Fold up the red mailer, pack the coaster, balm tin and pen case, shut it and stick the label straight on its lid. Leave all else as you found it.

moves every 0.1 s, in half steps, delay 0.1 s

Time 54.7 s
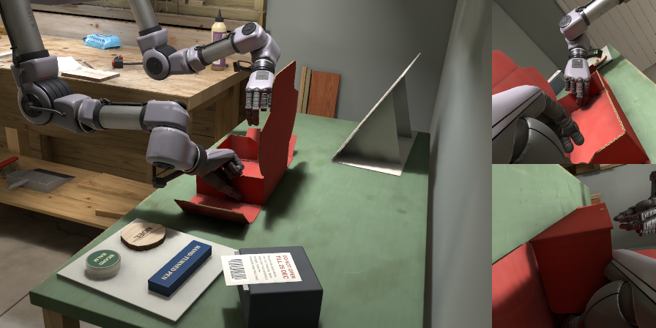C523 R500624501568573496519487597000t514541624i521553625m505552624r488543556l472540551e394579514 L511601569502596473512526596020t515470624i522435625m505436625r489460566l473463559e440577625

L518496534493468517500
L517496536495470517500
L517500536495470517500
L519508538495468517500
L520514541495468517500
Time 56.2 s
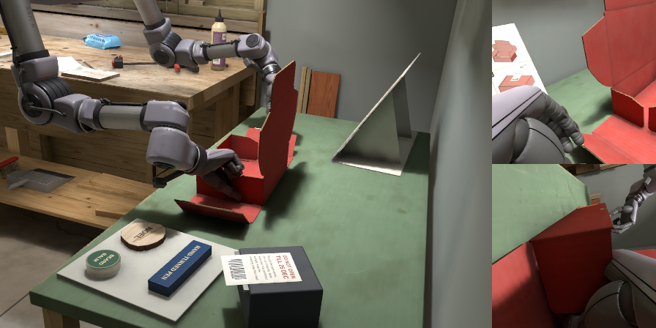C523 R501624502568573496519487597000t515541624i521553625m505552624r488543556l472540551e394579513 L528608598486589457426519564021t515471624i522435625m505436625r489460566l473463559e439573655

L498500501500500500500
Rt511535480i498477488m500484492 L498504501499498502500
R496516501 L497526497500486508500
R498516501503500505500t511536479m500484491 L496550493500474515500
R497518497 L493562488501468519500
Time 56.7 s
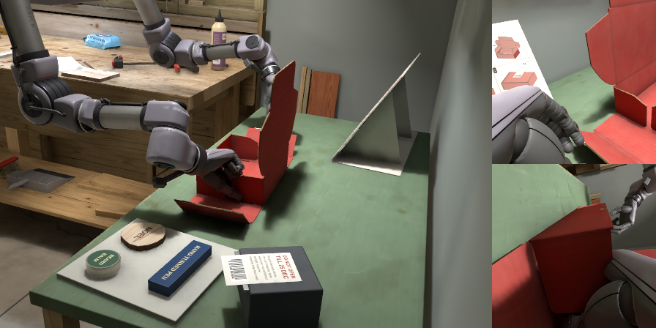C523 R501624502568573496519487597000t515541624i521553625m505552624r488543556l472540551e394579513 L528610598486589456423518561021t515471624i522435625m505436625r489460566l473463559e438573654

R499518498503500505500 L493556486499470518500t500501500i500498500m500498500
R499518498502500507500t506537479i498480490m500483490 L492542477501476513500t500505500i500495500m500495500
R501520498504500509500 L490532466502482509500t500508500i501492500m500492500
L489520458501490504500t500510500i501490500m500490500
L489510458501494502500t500511500i501487500m500489500
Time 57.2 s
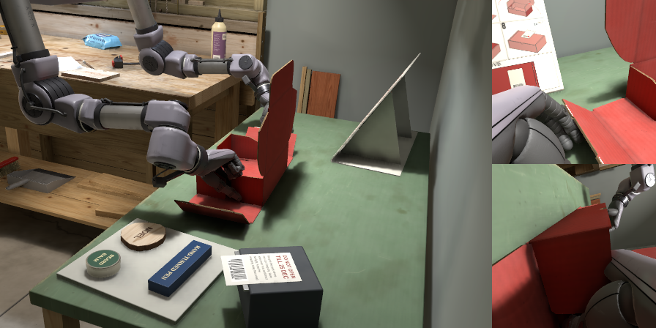C523 R501625501566575497520487597000t513541624i521553625m505552624r488544555l472540551e395579513 L525624591484586452408505540033t515477624i523429625m505429625r489460566l473463559e431579640

L488506461t500510500i501487499m500491500
L488502466t500506500i501490499
L489494472497498495500i501494499
L486486476494494490500
L480480474487488486500i500498500
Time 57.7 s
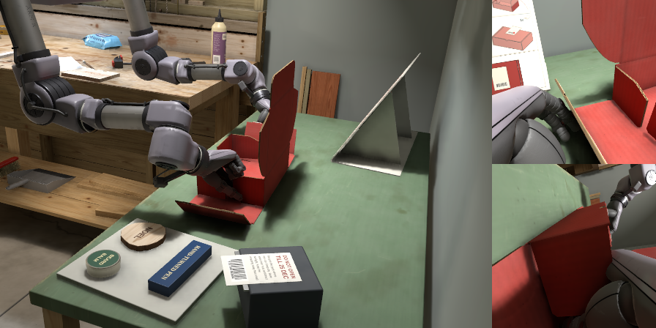C523 R501625501566575497520487597000t513541624i521553625m505552624r488544555l472540551e395578513 L523624583486587452407506537056t515488624i524415624m505418625r489460566l473463559e428580633

L477474471480484482500i500499501
L477474471476482481500i500500501
L478480467474482483500i500501501
L479486463471482484500i500502501
L479490461473482485500i500503501
